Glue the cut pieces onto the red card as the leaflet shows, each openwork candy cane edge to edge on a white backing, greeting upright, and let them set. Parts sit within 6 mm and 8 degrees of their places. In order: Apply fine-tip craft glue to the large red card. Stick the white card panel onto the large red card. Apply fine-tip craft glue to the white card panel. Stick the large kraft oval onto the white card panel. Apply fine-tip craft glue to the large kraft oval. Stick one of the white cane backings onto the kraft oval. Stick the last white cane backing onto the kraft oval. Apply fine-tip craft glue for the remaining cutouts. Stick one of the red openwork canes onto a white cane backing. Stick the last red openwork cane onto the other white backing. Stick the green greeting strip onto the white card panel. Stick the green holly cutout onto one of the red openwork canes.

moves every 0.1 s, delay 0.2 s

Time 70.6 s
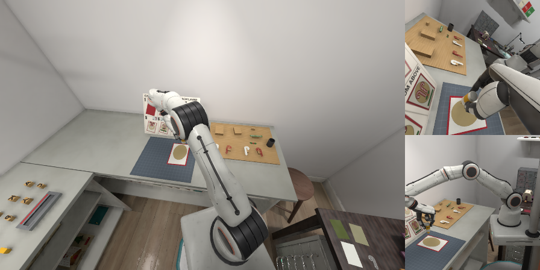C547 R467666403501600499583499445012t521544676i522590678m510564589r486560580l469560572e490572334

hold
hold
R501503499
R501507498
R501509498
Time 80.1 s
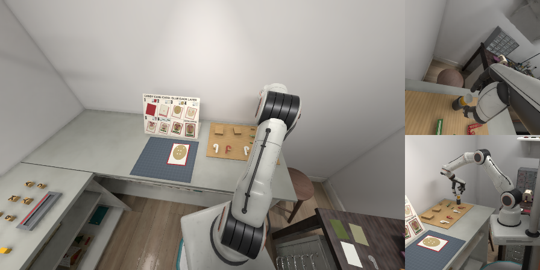C547 R619662409500600500585500447028t522532676i522600678m509562606r486557594l470555585e552562333

R488493496502473499500t500502500i500499500
R485494495503469500500t500503499i500496499m500500498r500500499l500500499
R485496495503468500500t499500500i500497500m499500500r500501500l500501500
R485497495503467500500t500503500l500501500
R485498495503467500500t500503500i500498500m500500501l500500501
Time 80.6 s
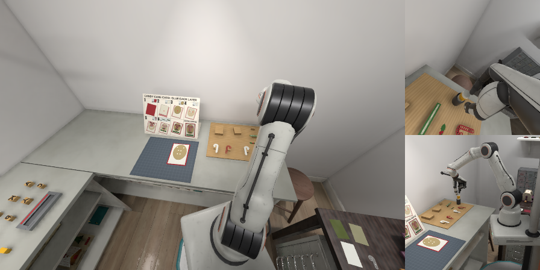C547 R614658408500600502599500485013t522542676i522590678m509562605r486557594l470555585e546550320

R487498495503467501500t500499500
R487499496503468502500t500503500i500495499m500500499r500500499l500500499
R489500496503472502500t500500501i500500501m499500500r500499500l501500500
R491500497503478501500t500501500i500499500m499500500l501500500
R493500498502483501500t500501500i500502500m500500501
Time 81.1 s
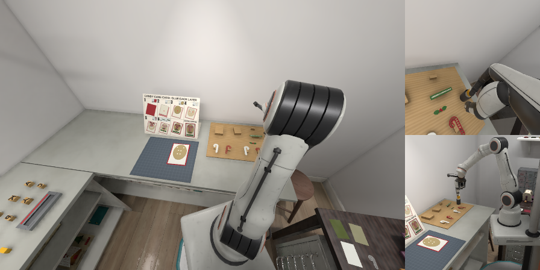C547 R606658406497600504589500546008t521545676i522585678m509562605r486558594l469556585e542541304

R495499498502486501500
R496500498501488502500
R496500498501489502500
R496500499501490501500
R496500499501491501500
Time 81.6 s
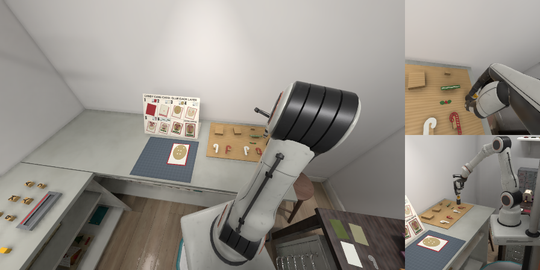C547 R602658405494600505568500574005t522547676i522585678m509562606r486557594l470556585e543540299

R496500499501491501500
R496500499501490501500
R496501498501489501500
R495501498501489501500
R494501498500487501500
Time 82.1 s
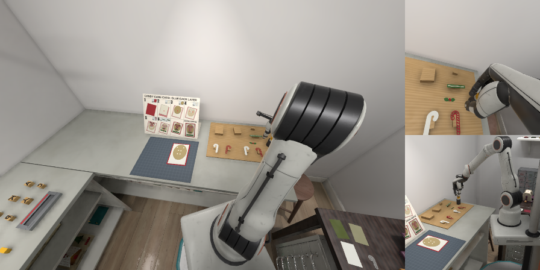C547 R600659405492600505553500585005t522547676i522585678m509562606r486557594l470556585e544540298

R494501498500485502500
R493501498501483502500
R491502499501480502500
R490502498501475502500
R488504498500470503500
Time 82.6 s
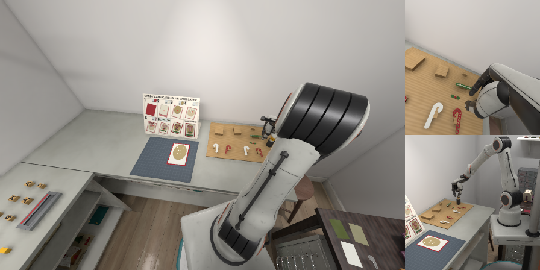C547 R597660404490599503527500596005t522547676i522585678m509562606r486557594l470556585e547541299

R487505498500468503500
R486506498500467504500
R486507497499467504500
R486508497498466503500
R486509497498467503500
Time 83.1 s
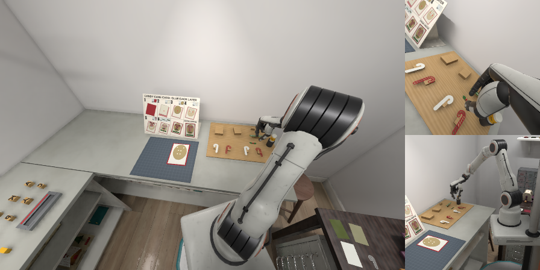C547 R590662403487599496470500595005t522547676i522585678m509562606r486557594l470556585e555546306

R485510497498467503500
R485511497497466503500
R485512497497466503500
R485515497497467502500
R485517496496469501500
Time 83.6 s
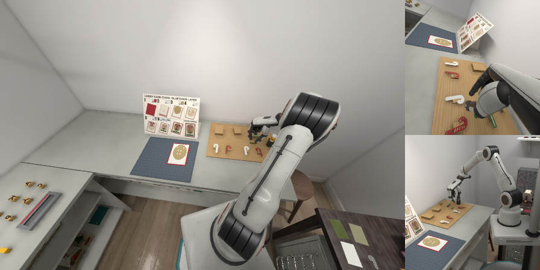C547 R582668401490598486419500559005t522547676i522585678m509562606r486557594l470556585e563557320

R486520496496472501500
R489522497497477500500
R493521497497484500500
R496515498498492500500
R498509498499497500500
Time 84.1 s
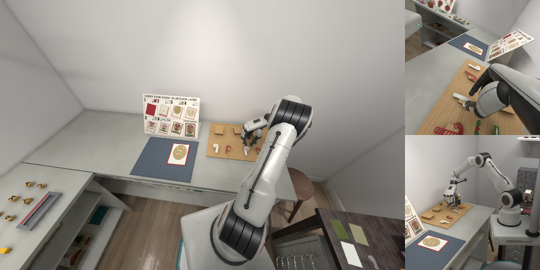C547 R576678400497598479401500512005t522547676i522585678m509562606r486557594l470556585e564569334

R499503498
hold
hold
R500503499t499498500i499503500
R500507498
R500507498t500498500
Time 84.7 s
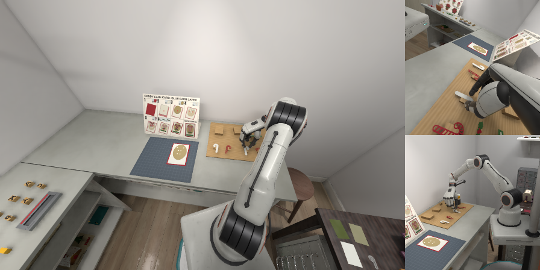C547 R575682400498597477400500507005t522547676i522585678m509562606r486557594l470556585e564573337

R500505499
R500503499
hold
hold
Rt500503500i500499500
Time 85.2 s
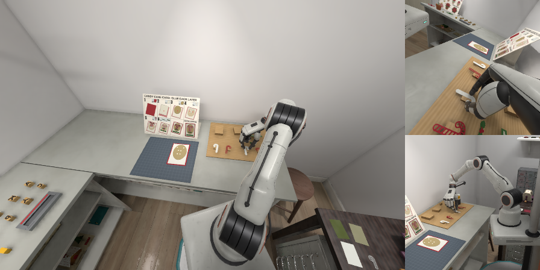C547 R576685399498597477400500507009t521545676i522587678m509562606r486557594l470556585e565575338

Rt500505500i500496500
hold
Rt500505500i501496500
R499500499t500504500i501496500
Rt500504500i501496500
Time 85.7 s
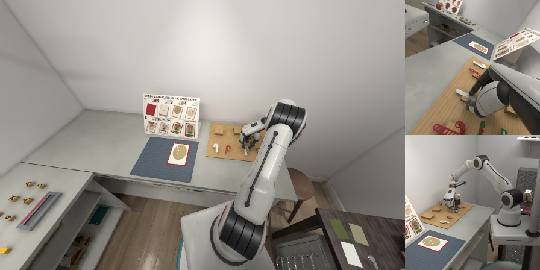C547 R576685399498597477400500507003t522549677i522584678m509562606r486557594l470556585e565575338

Rt499505500i500496500
Rt499502500i499500500
R499499499t500504499i500497499m500500499r500500499l500500499
Rt500507497i501493497m500500496r500501496l500500497
Rt501510496i502490496m500499495r500500496l501500496
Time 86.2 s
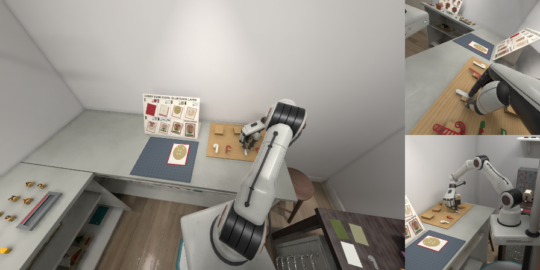C547 R576685400499597477400500507000t522551677i522582679m509562606r486557594l470556585e565575338

Rt500509497i501491497m500500495r500500496l501501496
Rt500506498i501495498m500500495r500500496l501501496
Rt500505499i500496499m500500496r500500496
Rm500500496r500501496l500500497
R500499499m500500496l500501498
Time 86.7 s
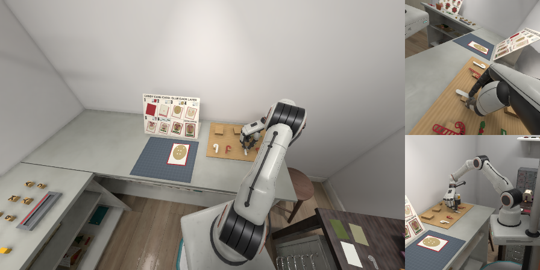C547 R575685400498597477400500507000t522551677i523582678m509562599r486557588l470557579e565575338

R500493499r499502498
R498486499
R488479499
R475476499
R459476500i501496499
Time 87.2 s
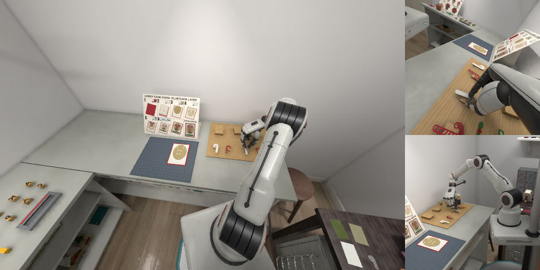C547 R575681400498597478400500507000t521552677i523580678m509563595r486559584l470558576e564573337

R445480500500501500500i501497499
R436485499t501505499i501496499
R435489499500501500500t501506498i500495498m500500499r500501498l500500499
R433492500500502501500t501507498i500494498m500501497r500501497l500501498
R434495500t501508498i501493498m500501496l500501497
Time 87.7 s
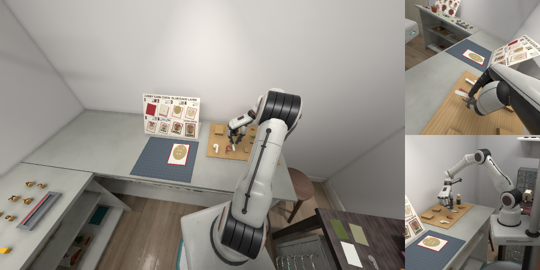C547 R552672400499597478400501508000t521552677i523580678m509563595r486559584l470558576e552561332

R433498499t501509497i501492497r500501497
R434499499501501501500t501510497m500500497r499502498l500501498
R434501500501502501500
R435504500
R436507500501502502500
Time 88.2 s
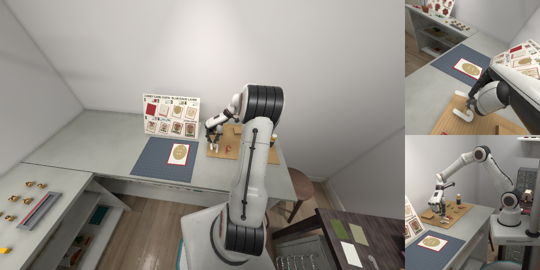C547 R516670400499597477400501509000t520552677i523580678m509564590r486560580l469559573e537555329

R436509500
R438513500
R443517500502502501500
R454520500
R467521500
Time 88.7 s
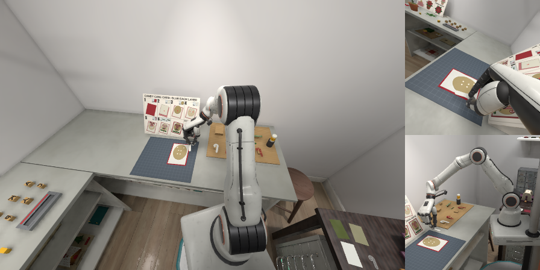C547 R481674400499597477401501511000t520552677i523580677m509564589r485561580l468560573e523556331

R483518500
R494513500
R499506500
hold
R501500500
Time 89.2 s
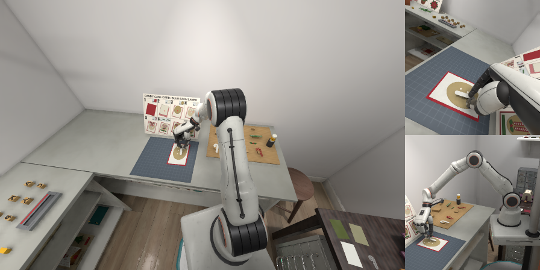C547 R465685400498597478401501513000t520552677i523580677m509564589r485561580l468560573e516560335

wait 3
R501499500
hold
hold
R501499499
hold
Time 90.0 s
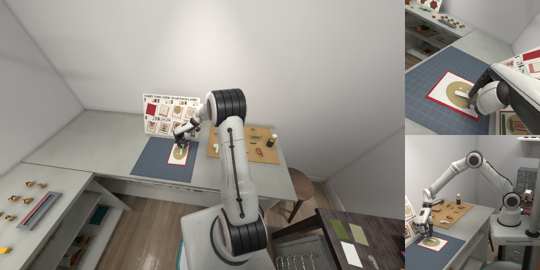C547 R465685400497598478401500513000t520552677i523580677m509564589r485561580l468560573e517560335

hold
R501503498500506500500
R501506498500510500500
R501506498500507500500
R501504499500503500500
hold
R500502499
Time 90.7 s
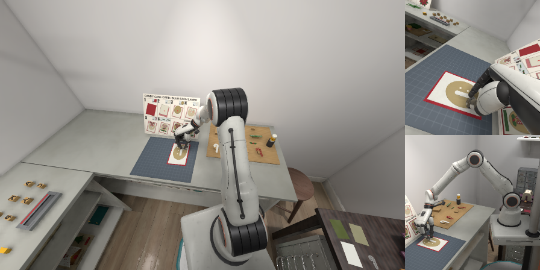C547 R465687400495597478403500522000t520552677i523580677m509564589r485561580l468560573e517559334

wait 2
R501501499
R501500499t502509497r500500499
Rt502506498i501495499m500500503r500499502l501499502
Rt501501499i500501500m500500506r501495505l502497507
Rt501497500i499504500m500496511r500497512l501498507
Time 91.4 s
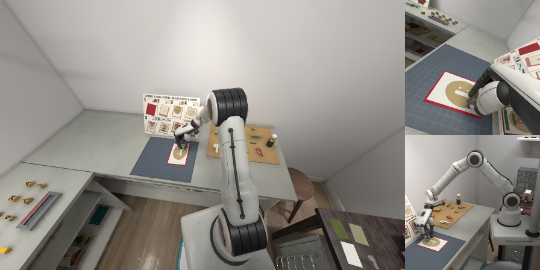C547 R465687400495597478403501523000t520552677i523580677m509564589r485561580l468560573e517559334

Rt501496500i499504500m500498512l500499504
Rt501495501i499504501r500500507l500499502
Rm499502505r500500503l500500502
Rt500497501r500500502
Rl501500502
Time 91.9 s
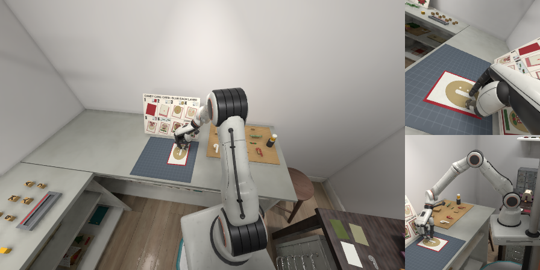C547 R465687400495597478403500523001t522550676i522584678m509561603r486557592l469557580e517559334

Rl501500502
hold
R500499499t500497500i500503500l500499502
R500493499
R502486499t499497500
R512478500t500501500i500501500m500499500l501500501
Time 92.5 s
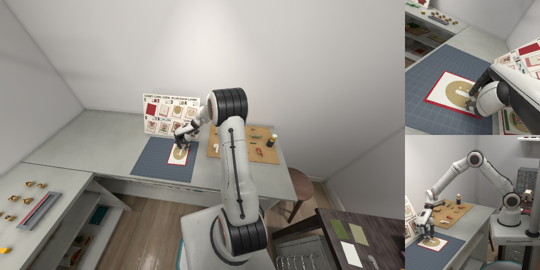C547 R465687400495597478403500523006t522547677i522585678m508563605r486557594l469556584e517559334

R525476501500499500500i499500500
R542478503
R556483505
R567489505499499500500
R568495505499498500500
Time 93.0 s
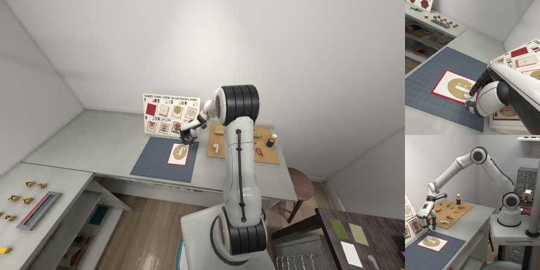C547 R479676401495598479403500522006t521547677i522586678m509562606r486557594l470556585e522555329

R567501505
R565505505
R554511504499499499500
R540514503
R525515501
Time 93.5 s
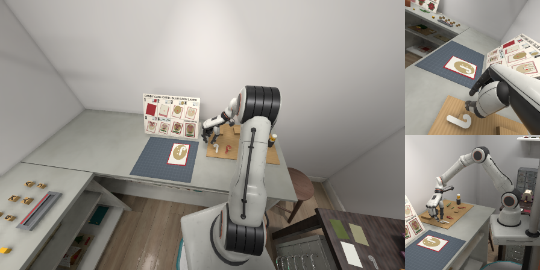C547 R511675404494598479402499521006t521547677i522586678m509562606r486557594l470556585e536556331

R512512500500499499500
R504507500
hold
hold
Ri501500500
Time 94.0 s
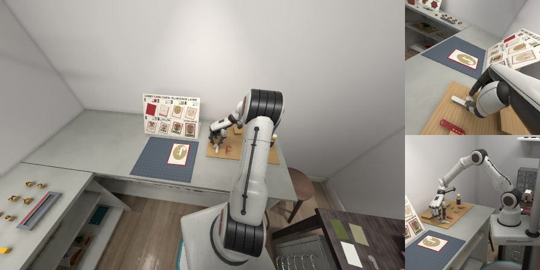C547 R523682405495598478402499520006t521547677i522586678m509562606r486557594l470556585e542561335

hold
hold
R499499498
Ri499500500
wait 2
R499503499t500498500i499503500
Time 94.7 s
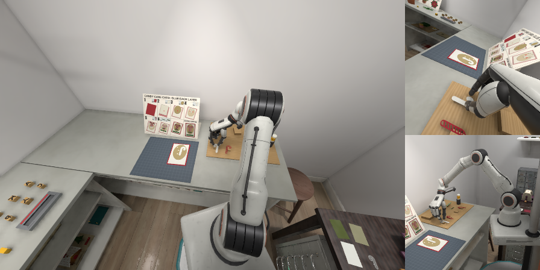C547 R522682405495598479402500520006t521547677i522586678m509562606r486557594l470556585e541561335

R499506499499500500500
R499507499
R500505499i500501500
R500502499
hold
hold
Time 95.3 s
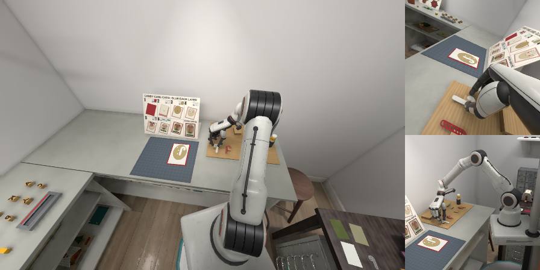C547 R522685405495597477402500520008t521545677i522587678m509562606r486557594l470556585e542562337

R500500499t500506500i500496500
hold
Ri500499500
Rt500506500i500502500
Rt499505500
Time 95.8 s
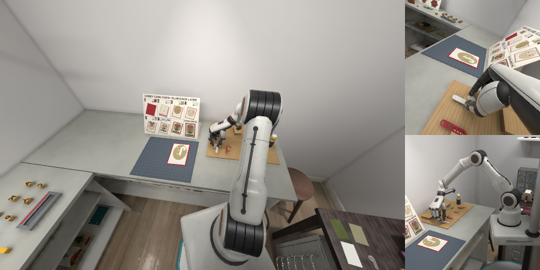C547 R522685405496597478402500520003t522549677i522584678m509562606r486557594l470556585e542562337

Rt499506499
Rt499506499
R500499499t500502499i500499500
Rt500506498i500495499m500500498r500500498l500500498
Rt501509497i501492498m500499495r500500496l500500496
Rt501511496i501491497r500500496l501501496
Rm500500495r500500496l501501496
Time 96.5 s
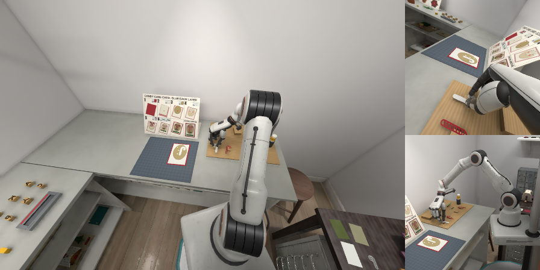C547 R522685405496597478402500520000t522554677i523585678m509562605r486557594l470556584e542562337

Rt501510497i501493498m500500495r500500496l501501496
Rt500509497i500495498r500501496
Rt500506498i500498499m500500496r500501496l500501497
R499496499t500505499m500500496r500501497l500501497
R499490499m500501497r500502498
